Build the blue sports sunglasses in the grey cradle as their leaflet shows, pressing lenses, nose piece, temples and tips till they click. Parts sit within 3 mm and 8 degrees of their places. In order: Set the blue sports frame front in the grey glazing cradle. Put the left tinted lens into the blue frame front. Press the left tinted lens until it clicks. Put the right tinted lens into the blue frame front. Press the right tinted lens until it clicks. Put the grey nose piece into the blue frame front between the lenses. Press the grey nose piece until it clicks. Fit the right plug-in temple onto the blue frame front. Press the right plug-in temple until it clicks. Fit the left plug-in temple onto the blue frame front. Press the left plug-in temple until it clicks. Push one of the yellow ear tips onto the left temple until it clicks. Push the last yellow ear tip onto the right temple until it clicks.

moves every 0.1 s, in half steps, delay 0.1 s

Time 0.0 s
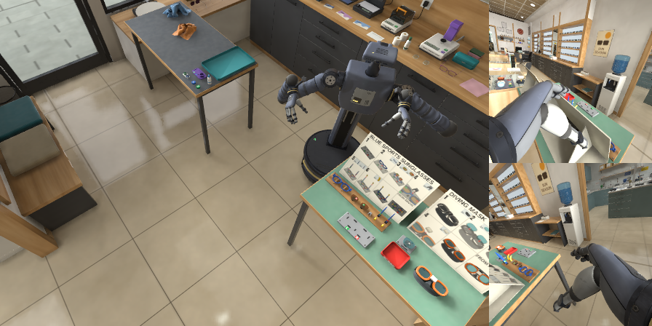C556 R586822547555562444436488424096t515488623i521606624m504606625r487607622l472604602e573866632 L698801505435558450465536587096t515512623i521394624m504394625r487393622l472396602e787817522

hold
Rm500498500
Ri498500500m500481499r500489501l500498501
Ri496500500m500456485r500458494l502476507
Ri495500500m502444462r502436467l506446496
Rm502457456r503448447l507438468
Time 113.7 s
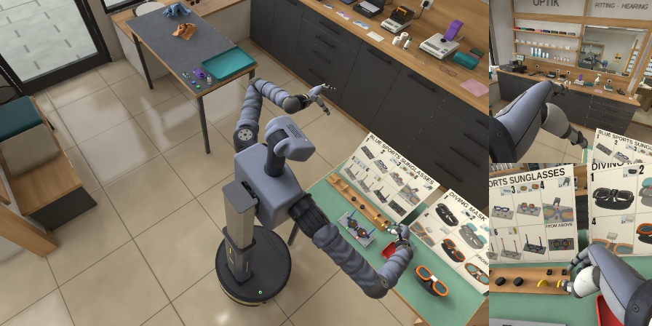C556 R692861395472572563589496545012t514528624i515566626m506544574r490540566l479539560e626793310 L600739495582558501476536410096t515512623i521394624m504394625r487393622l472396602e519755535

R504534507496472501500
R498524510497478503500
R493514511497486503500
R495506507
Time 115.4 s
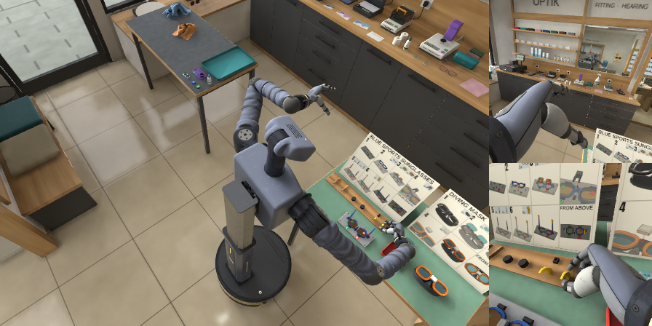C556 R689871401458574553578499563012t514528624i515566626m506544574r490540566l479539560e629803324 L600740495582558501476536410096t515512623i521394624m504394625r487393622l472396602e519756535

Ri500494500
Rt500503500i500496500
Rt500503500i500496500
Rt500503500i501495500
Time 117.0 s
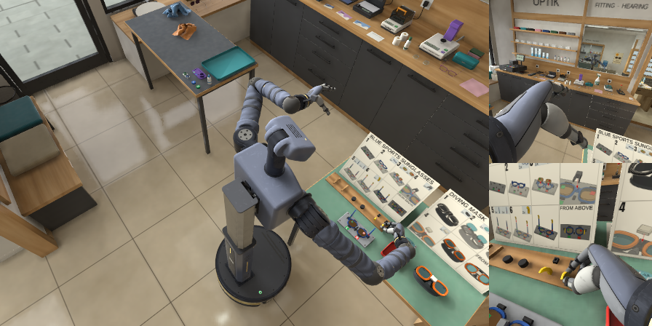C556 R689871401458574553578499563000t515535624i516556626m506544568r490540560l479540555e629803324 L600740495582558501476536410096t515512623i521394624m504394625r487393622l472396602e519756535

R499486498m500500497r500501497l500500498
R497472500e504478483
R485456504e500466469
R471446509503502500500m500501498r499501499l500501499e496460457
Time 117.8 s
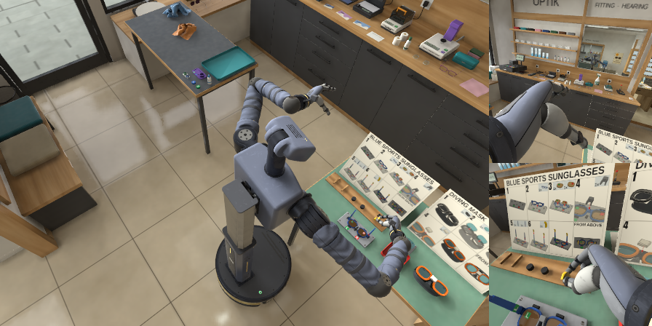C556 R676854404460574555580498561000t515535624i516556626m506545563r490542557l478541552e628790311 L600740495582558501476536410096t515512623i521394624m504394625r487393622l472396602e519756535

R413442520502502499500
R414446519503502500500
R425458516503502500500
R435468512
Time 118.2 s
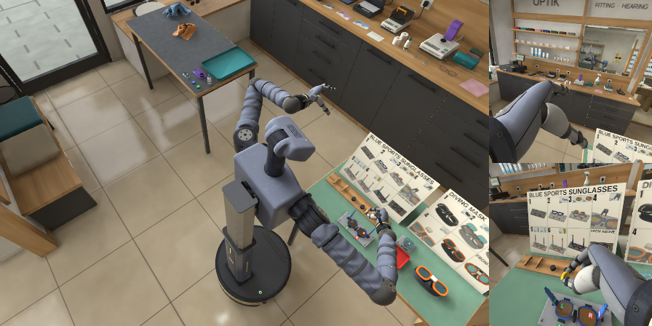C556 R658842408462573557581496559000t515535624i516556626m506545563r490543556l478542551e624777302 L600740495582558501476536410096t515512623i521394624m504394625r487393622l472396602e519756535

R446478511503502500500
R460488508
R474496506
R490504503
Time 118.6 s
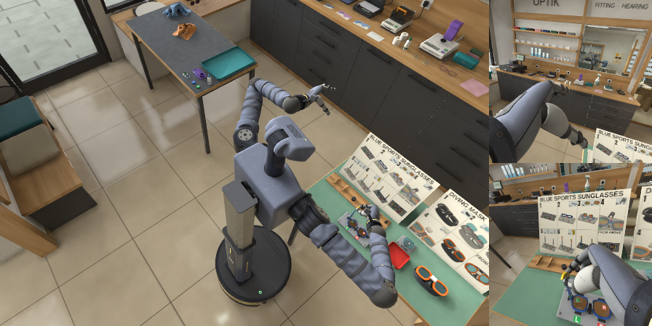C556 R647838410463573558581495558000t515535624i516556626m506545563r490543556l478542551e622772299 L600740495582558501476536410096t515512623i521394624m504394625r487393622l472396602e519756535

R498506501
hold
R500502500
hold
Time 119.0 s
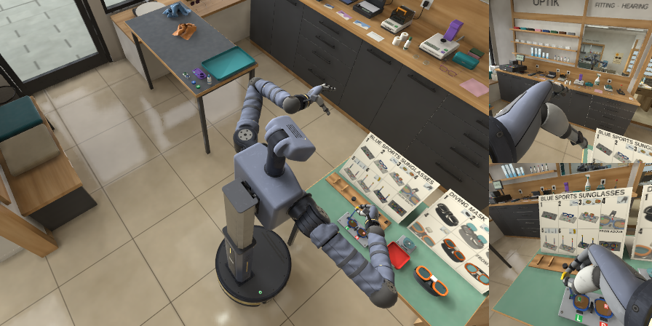C556 R647838410463573558581495558000t515535624i516556626m506545563r490543556l478542551e622772299 L600740495582558501476536410096t515512623i521394624m504394625r487393622l472396602e519756535

hold
R500504500498502501500
R500510500497502503500
R500514500495502504500
R502514499
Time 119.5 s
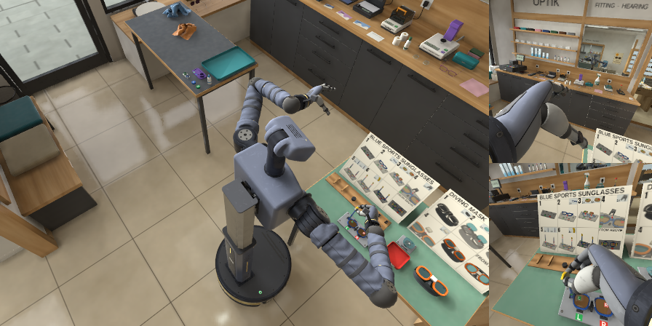C556 R647840410463573557582496557000t515535624i516556626m506545563r490543556l478542551e622773299 L600740495582558501476536410096t515512623i521394624m504394625r487393622l472396602e519756535

R500512500
R499510498
hold
hold
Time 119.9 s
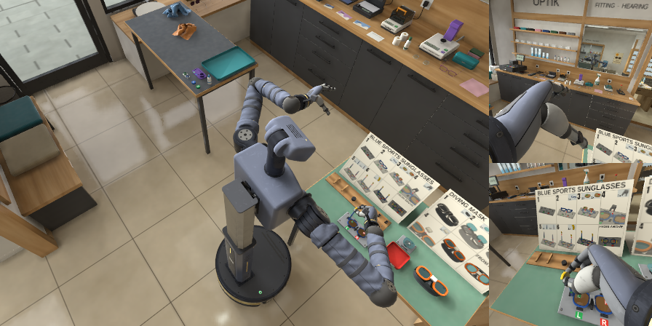C556 R647842410463573557582498557000t515535624i516556626m506545563r490543556l478542551e623774300 L600740495582558501476536410096t515512623i521394624m504394625r487393622l472396602e519756535

R500502500
hold
hold
R500506500498498501500t502513495i502486494
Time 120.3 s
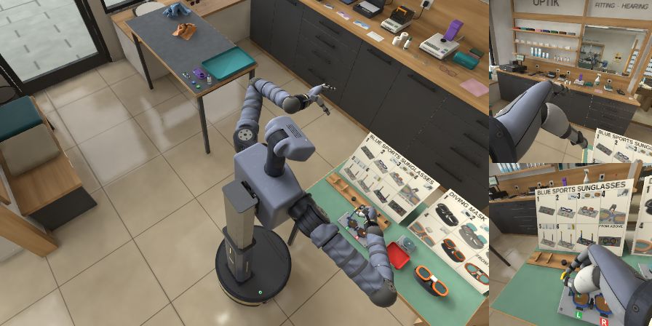C556 R647842410463573557582498557000t515535624i516556626m506545563r490543556l478542551e623774300 L600740495582558501476536410096t515512623i521394624m504394625r487393622l472396602e519756535

R500510500497496500500t503521492i504479491
R502512499497496500500t503523490i504476489
R502514499498496501500t503524490i505476489
R499516498500496500500
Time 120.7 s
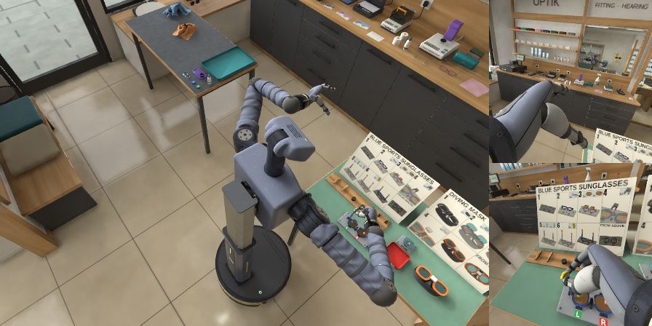C556 R647844410461574555581499558000t516536624i516555625m506545563r490543556l478542551e624775301 L600740495582558501476536410096t515512623i521394624m504394625r487393622l472396602e519756535

R499516498
R500514497498498501500
hold
hold
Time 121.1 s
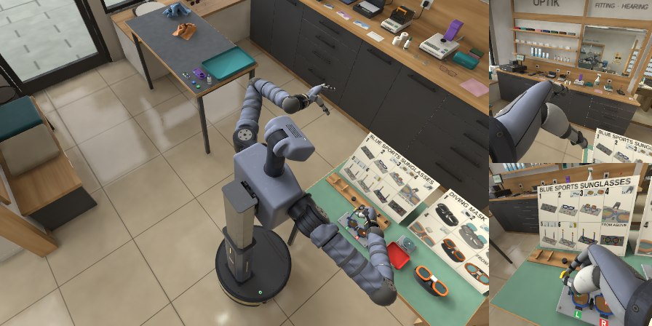C556 R647845410460573555580498560000t517536624i516555625m506545563r490543556l478542551e624775301 L600739495582557501476536410096t515512623i521394624m504394625r487393622l472396602e519756535

Rt501523491
Rt500517493i503482492
R499508498t500506498i501494498
R499504498499500498500t500499500i500501500
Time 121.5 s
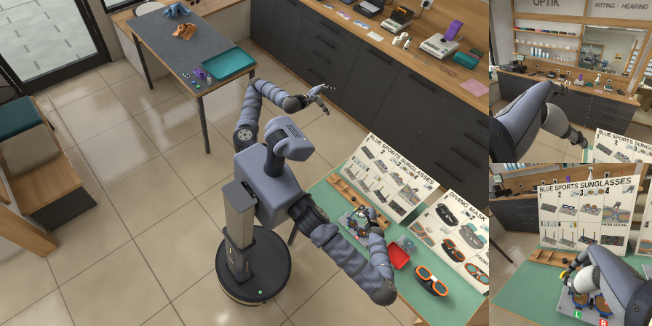C556 R647845410460573555580499560000t517536624i516555625m506545563r490543556l478542551e624775301 L600740495582557501476536410096t515512623i521394624m504394625r487393622l472396602e519756535

R499502498t500498500i500502500
R502500499t500497500i500503500
R510490490t500496500i500504500
R523482478t499496500i499506500m500499503r500498502l500499502
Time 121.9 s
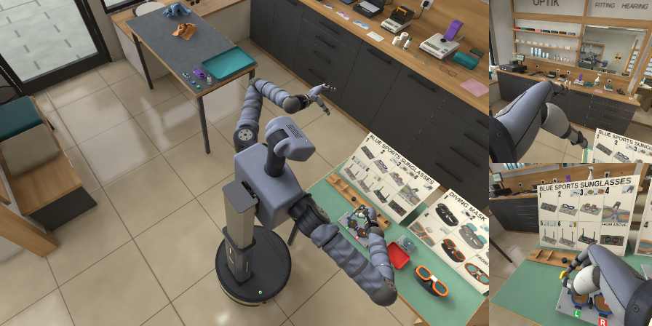C556 R647845410460574554580499560004t517533624i516558625m506545563r490543556l478542551e624775301 L600740495582558501476536410096t515512623i521394624m504394625r487393622l472396602e519756535

R544486474501500502500t499496500i499507500m500500504r500499504l500499503
R562500477t498497500m500499508r500498507l501498506
R581522488504500502500l500499503
R593544496504498502500m500501504r500500504l501498503
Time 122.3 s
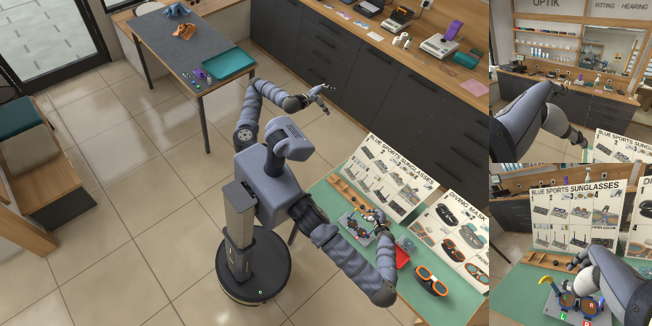C556 R658843404460573555580499560011t516528624i515565625m506544569r490541561l478540555e623774300 L600739495582557501476536410096t515512623i521394624m504394625r487393622l472396602e519756535

R591562500503498503500m500500502r500500502l501499503
R585570502503500503500m500500502r500500502l501499503
R571574504503500500500m500500502r500500502
R555570507503500500500m500500502r500500502l500500501
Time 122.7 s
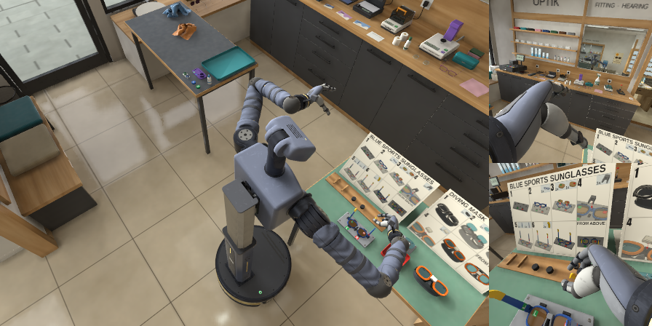C556 R678857404457570557579499561012t515528624i515566626m506544572r490541564l479539559e627789310 L600740495582558501476536410096t515512623i521394624m504394625r487393622l472396602e519756535

R535556508r500499501
R519538507e508524535
R508518504m500500501
R501504502
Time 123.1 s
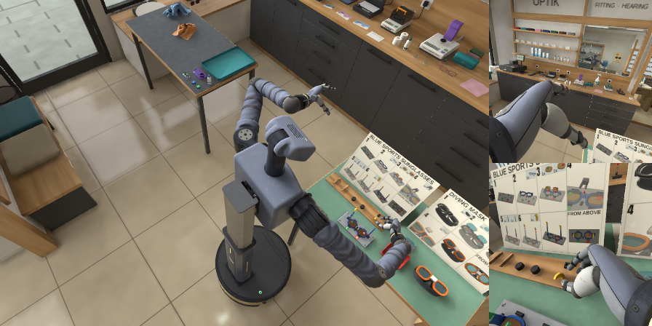C556 R684868406457569557579499561012t515528624i515566626m507544574r490540566l479539559e629800321 L600739495582558501476536410096t515512623i521394624m504394625r487393622l472396602e519755535

R500500500500500500500
hold
R500500500
R498500501
R494506505
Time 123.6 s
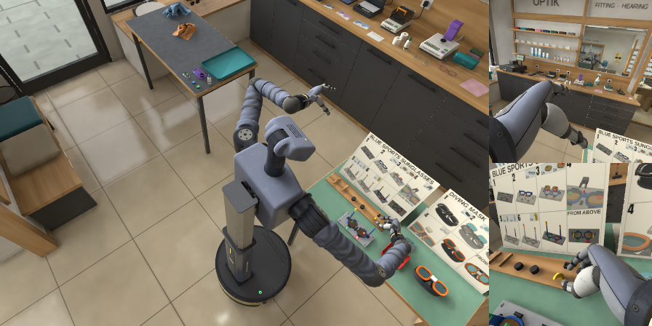C556 R684868406457569557579499561012t515528624i515566626m507544574r490540566l479539559e630801322 L600740495582558501476536410096t515512623i521394624m504394625r487393622l472396602e519755535

R489512512
R487512516498498501500
R490510513
R493508511
